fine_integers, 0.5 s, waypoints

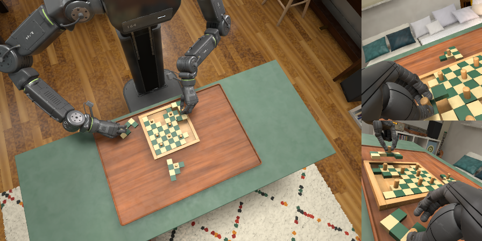R 365 -249 56, -18 44 -88, 76 64 16, 23, tips 12 22 105, 20 57 105, 5 57 105, -8 34 55, -17 33 50. L 406 31 80, 19 -39 -90, -98 -10 -17, 6, tips 12 -30 105, 21 -48 105, 6 -50 105, -8 -34 53, -18 -33 49. Base. Camera 742 -147 1008, -30 15 -94, 39 92 3
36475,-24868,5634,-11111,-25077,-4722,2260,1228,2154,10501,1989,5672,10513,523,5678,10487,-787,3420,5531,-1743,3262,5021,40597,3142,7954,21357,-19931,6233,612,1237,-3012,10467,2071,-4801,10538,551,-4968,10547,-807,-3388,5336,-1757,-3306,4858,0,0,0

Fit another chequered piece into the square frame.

36426,-24880,5692,-11111,-25078,-4710,2279,1237,2144,10503,1989,5639,10519,525,5684,10484,-789,3426,5455,-1773,3312,4966,40655,2948,6284,22138,-19585,4875,0,1264,-3368,10400,1952,-4531,10521,545,-4817,10515,-812,-3393,5368,-1810,-3311,4897,1,1,1
